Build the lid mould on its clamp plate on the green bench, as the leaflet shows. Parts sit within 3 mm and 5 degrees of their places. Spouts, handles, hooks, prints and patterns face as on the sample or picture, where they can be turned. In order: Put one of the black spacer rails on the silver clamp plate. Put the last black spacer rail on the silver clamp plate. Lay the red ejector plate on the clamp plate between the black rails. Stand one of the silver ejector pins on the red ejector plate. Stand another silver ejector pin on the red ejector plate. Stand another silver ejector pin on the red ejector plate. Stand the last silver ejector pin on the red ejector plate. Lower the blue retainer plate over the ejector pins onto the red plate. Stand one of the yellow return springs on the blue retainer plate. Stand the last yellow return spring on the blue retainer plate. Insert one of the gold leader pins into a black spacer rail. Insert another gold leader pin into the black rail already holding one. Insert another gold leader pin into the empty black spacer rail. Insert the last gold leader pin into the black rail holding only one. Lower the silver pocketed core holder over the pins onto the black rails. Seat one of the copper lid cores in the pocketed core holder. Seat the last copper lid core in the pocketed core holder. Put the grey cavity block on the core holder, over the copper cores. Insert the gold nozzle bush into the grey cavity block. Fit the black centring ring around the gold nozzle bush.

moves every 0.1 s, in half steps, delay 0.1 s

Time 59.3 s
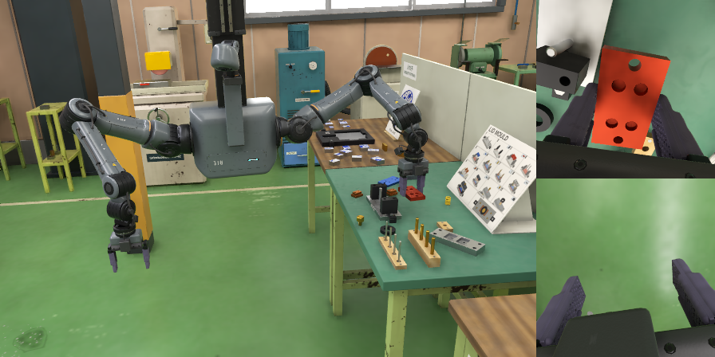C521 R382699573500600500401500484094e345577612 L622664634500600500599500515056e596569700

L431500548500510500500
L437510543501510502500
L452514533501508502500
L468514521500506500500
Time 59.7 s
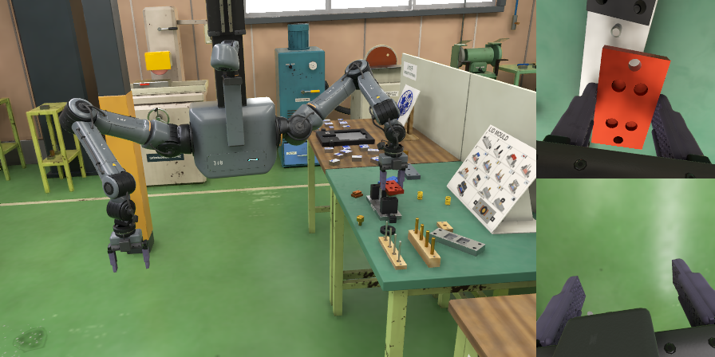C521 R382699573500600500401500484094e345577612 L608665643500600500600500508056e591567710

L483508511
hold
L500500500
hold
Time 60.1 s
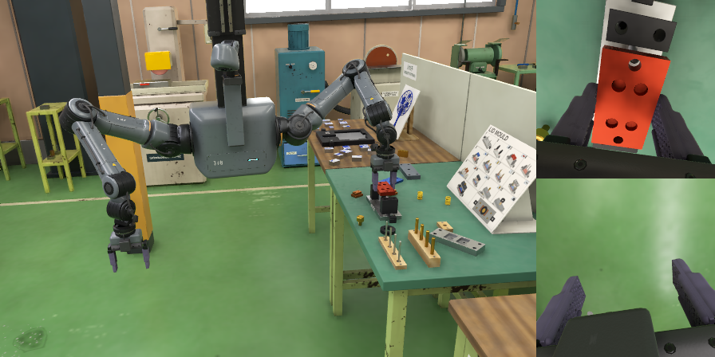C521 R382699573500600500401500484094e345577612 L606667644500600500600500507056e590568711

hold
L502504499
L503510500
L501512502
L500510500
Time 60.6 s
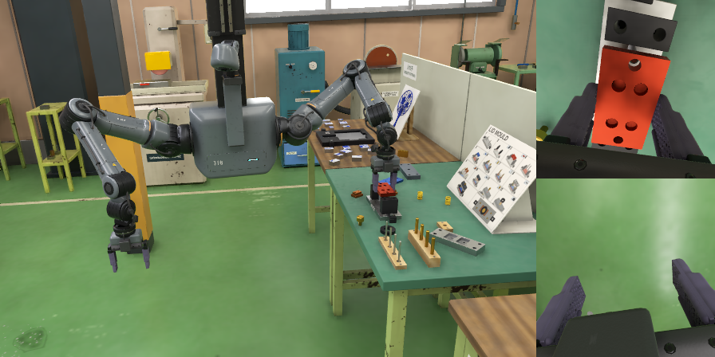C521 R382699573500600500401500484094e345577612 L606669644500600500600500507056e591568711

L500514500
L500522500
L500532500
L500540500
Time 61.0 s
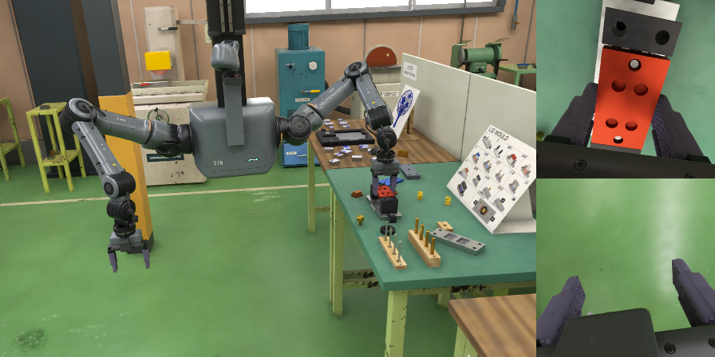C521 R382699573500600500401500484094e345577612 L606673644500600500600500507056e593570710

L500538500
L500532500
L500522500
L500514500
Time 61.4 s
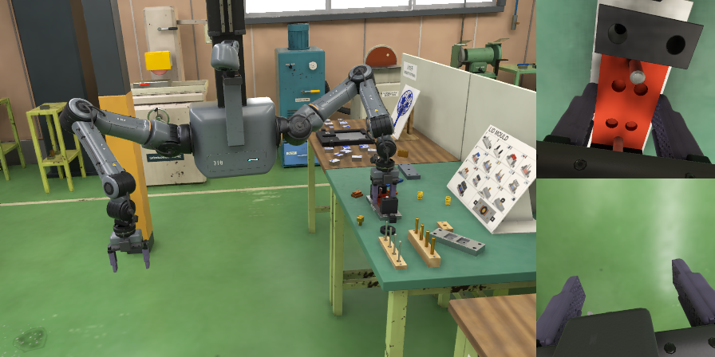C521 R382699573500600500401500484094e345577612 L606681644500600500600500507056e596574708

L502506499
hold
L500500500
L500500500500500500500
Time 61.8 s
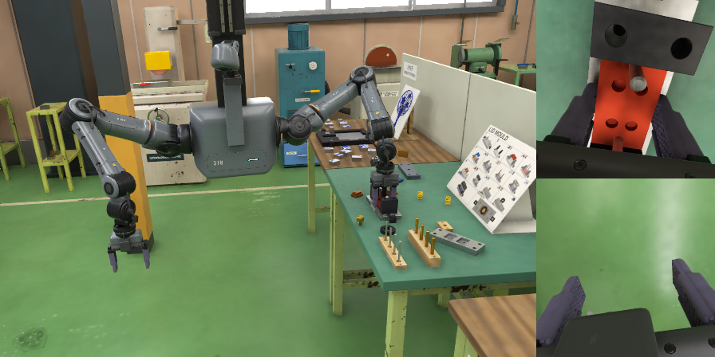C521 R382699573500600500401500484094e345577612 L606682644500600500600500506056e596574707

L500502500500500500510
hold
hold
hold
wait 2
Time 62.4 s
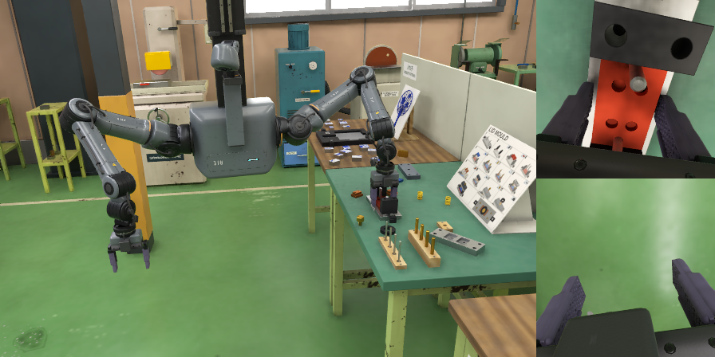C521 R382699573500600500401500484094e345577612 L606682644500600500600500506066e596574707

L500496500
L500480500
L500460500
L498442488500504500500
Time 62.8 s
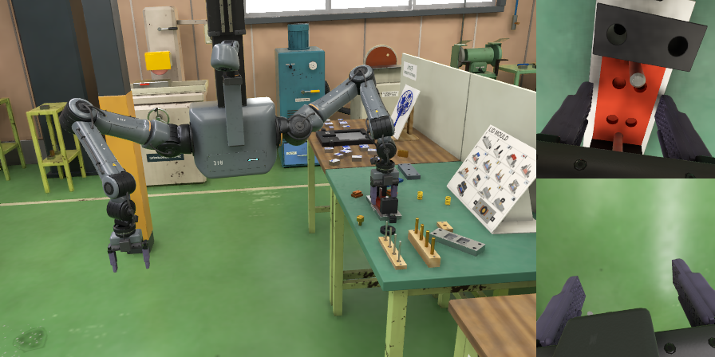C521 R382699573500600500401500484094e345577612 L606676644500600500600500506066e594572709

L496432475500506500500
L491432453500510500500
L486440432501516502460e512488454
L481454412501520502460e522494431
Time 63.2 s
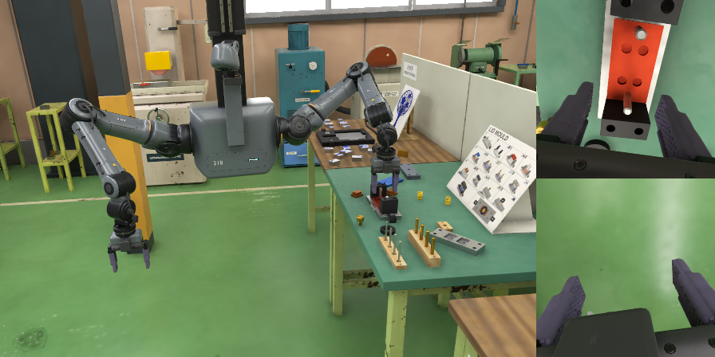C521 R382699573500600500401500484094e345577612 L604662632500600500600500496066e594569704

L481468402500520500460e526500418
L480480398500522500500e522498409
L480488398498524501465e511492404
L480494398498524501500e498484402
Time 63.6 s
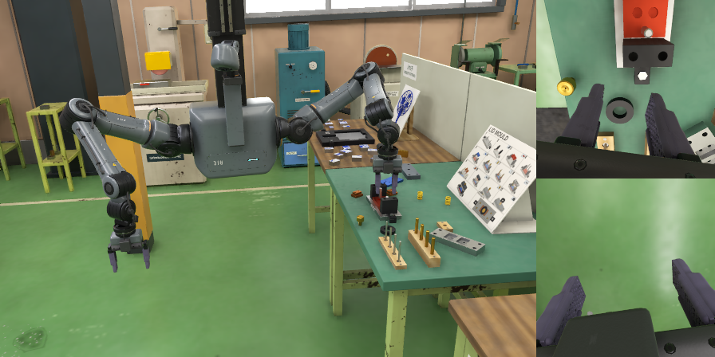C521 R382699573500600500401500484094e345577612 L600658610500600500598501479026e598568684

L480498398499522498500e486478399
L479502397500522500500e477480398
L480504398498522501500e473484402
L482506410498520501500
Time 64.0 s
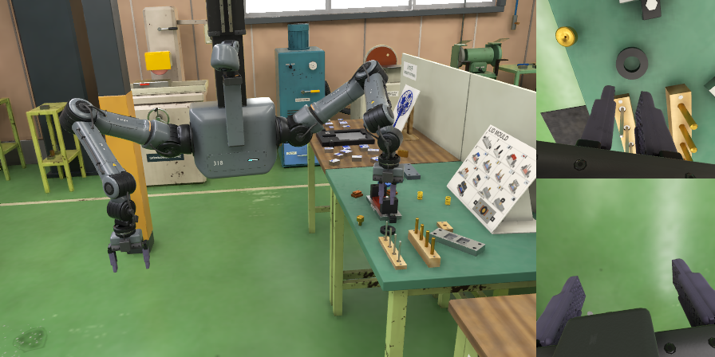C521 R382699573500600500401500484094e345577612 L596658590500600501594501465024e594563661

L485506423499518498500
L489506445499514498500
L494504467e494508474
L499502486498502501500
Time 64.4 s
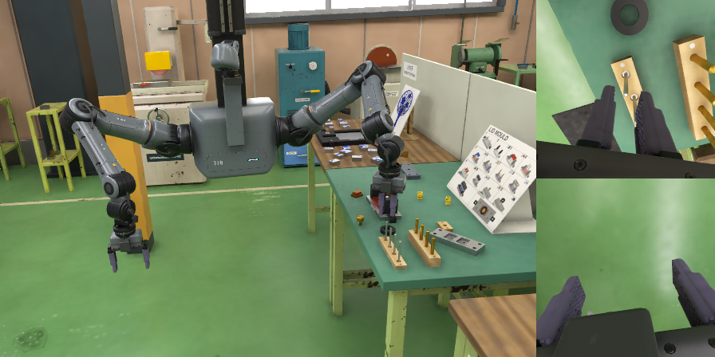C521 R382699573500600500401500484094e345577612 L593660577500600500590500456024e589563649

hold
hold
hold
hold
hold
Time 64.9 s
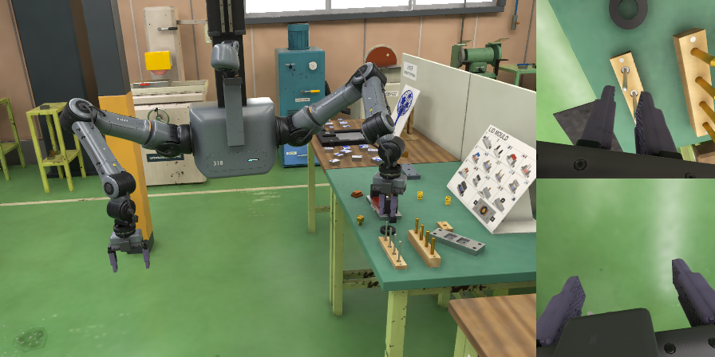C521 R382699573500600500401500484094e345577612 L593660577499600500590501456024e590564649

L498500501
hold
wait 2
L500514500
L500530500
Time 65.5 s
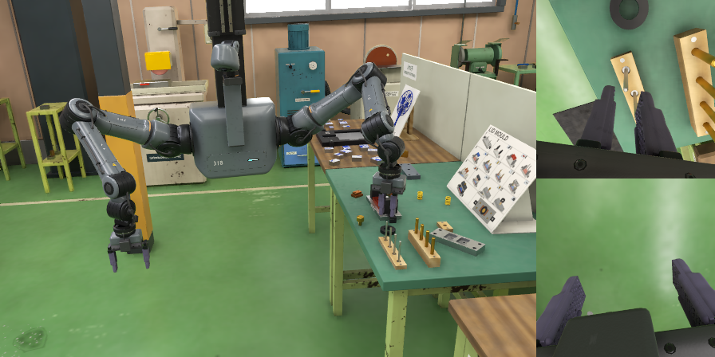C521 R382699573500600500401500484094e345577612 L593661577500600500590500456024e590564649

L498542501
L498546501
L498536501
L500520500499500498500
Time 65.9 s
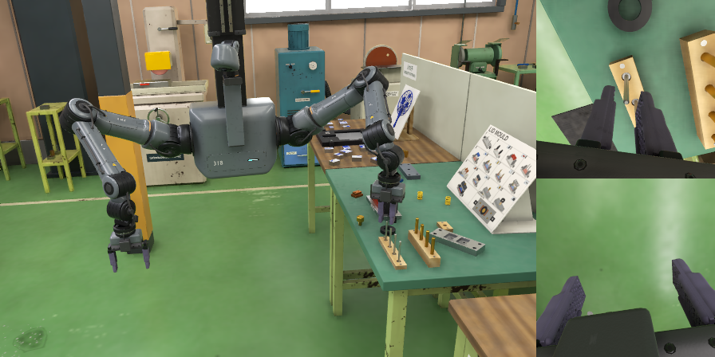C521 R382699573500600500401500484094e345577612 L593670577499600500590501456024e592568647

hold
hold
L500500500
L500500500500500500476
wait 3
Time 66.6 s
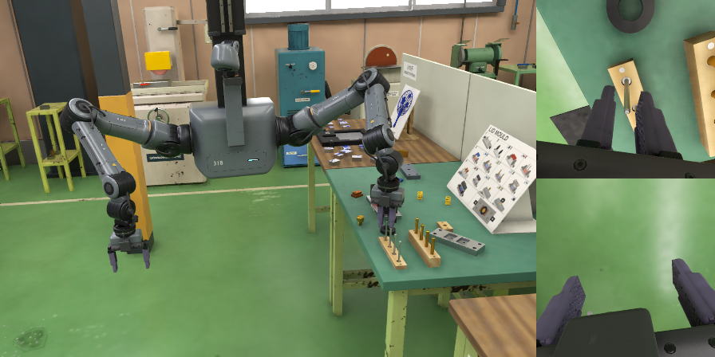C521 R382699573500600500401500484094e345577612 L593671577500600500590500456024e592568646

hold
hold
hold
hold
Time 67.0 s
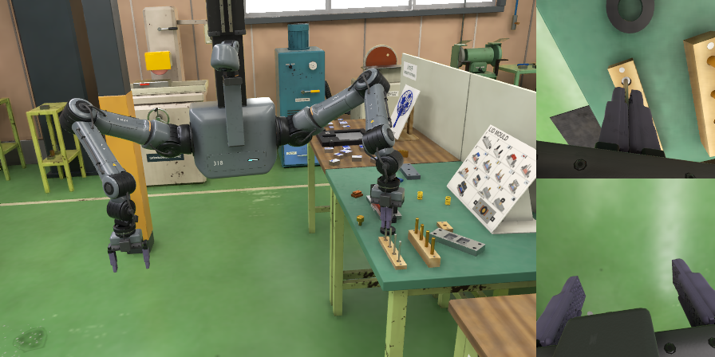C521 R382699573500600500401500484094e345577612 L593671577500600500590500456005e592568646

L500494500
L500484500
L502474506
L504468518
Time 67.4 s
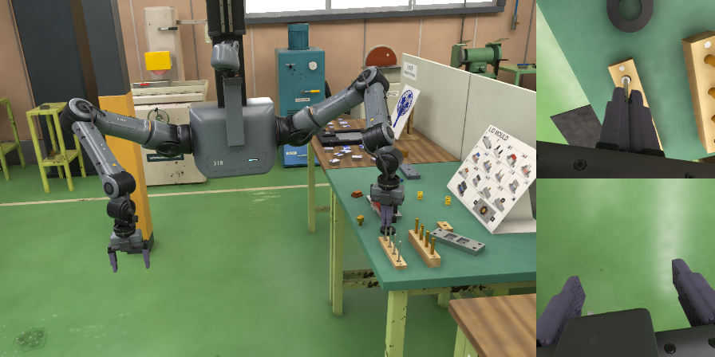C521 R382699573500600500401500484094e345577612 L593666578500600500590500456005e592567648

L507464535
L513464558
L517464579
L521462593
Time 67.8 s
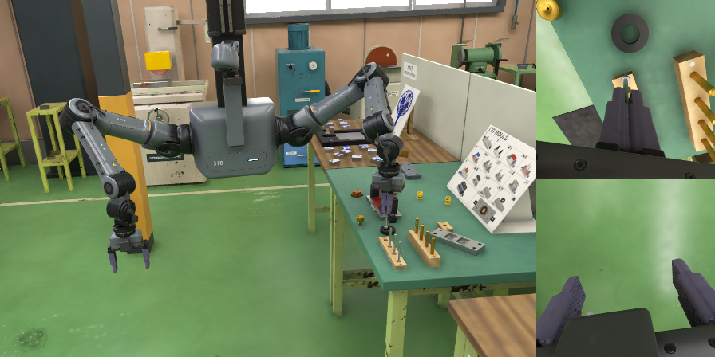C521 R382699573500600500401500484094e345577612 L596658592500600499590500456005e595565662

L523464599
L521468601e500492600
L520472602e482480596
L523476602e478486597
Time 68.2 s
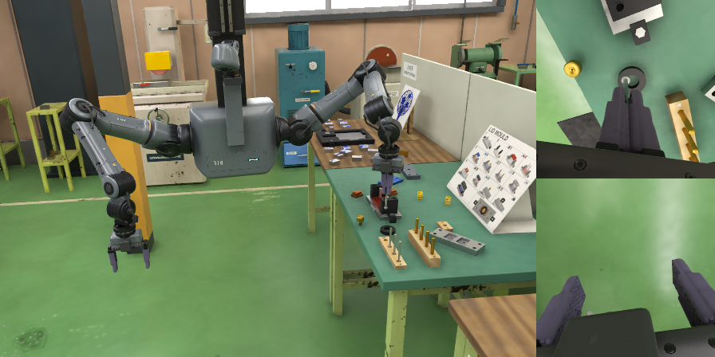C521 R382699573500600500401500484094e345577612 L600652612500600499590500456005e595563685

L524484604e478496597
L523492602
L521504601
L522520598
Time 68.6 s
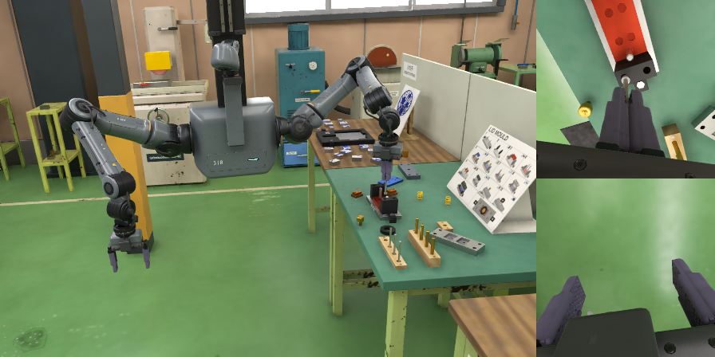C521 R382699573500600500401500484094e345577612 L606651637500600499590500456005e590564706

L519534585
L514544566e486518547
L511544543e498522527
L505540522
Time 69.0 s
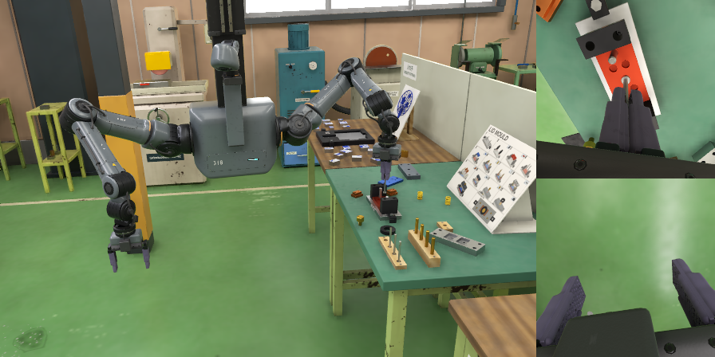C521 R382699573500600500401500484094e345577612 L608659649500600500590500456005e586567717

L501528507
L500512500
hold
hold
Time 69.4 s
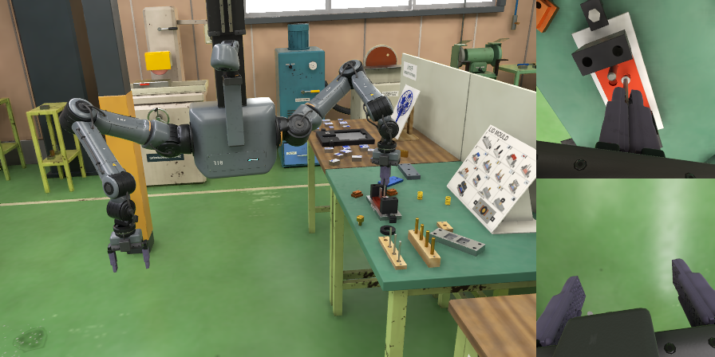C521 R382699573500600500401500484094e345577612 L608663650500600500590500456005e587569717

L502504499
L502510499
L500510500
L500506500
L500506500
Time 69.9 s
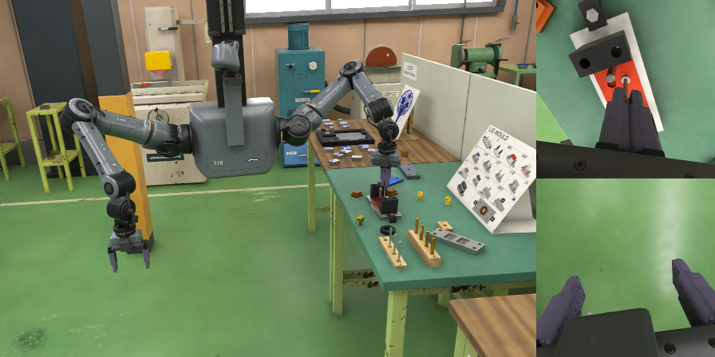C521 R382699573500600500401500484094e345577612 L609665650500600500590500456005e588569717

L500506500
hold
hold
hold
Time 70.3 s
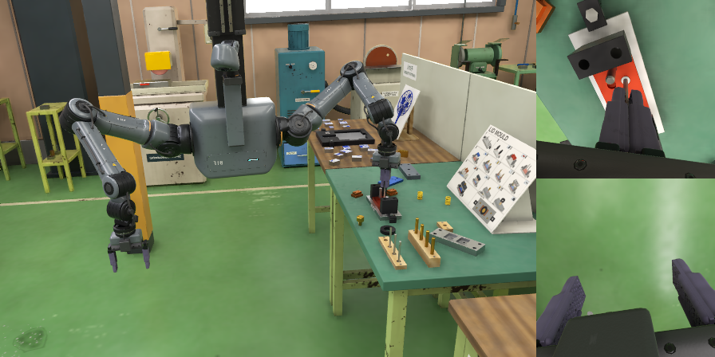C521 R382699573500600500401500484094e345577612 L609666650500600500590500456005e588570717

L500502500
L500504500500500500511
L500504500
hold
hold
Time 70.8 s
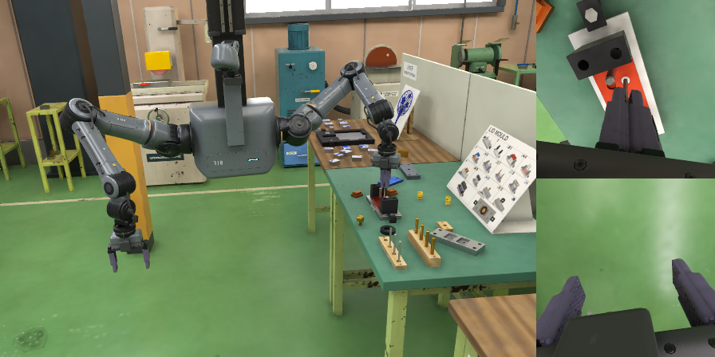C521 R382699573500600500401500484094e345577612 L609666650500600500590500456006e588570716

hold
hold
L500496500
L500482500
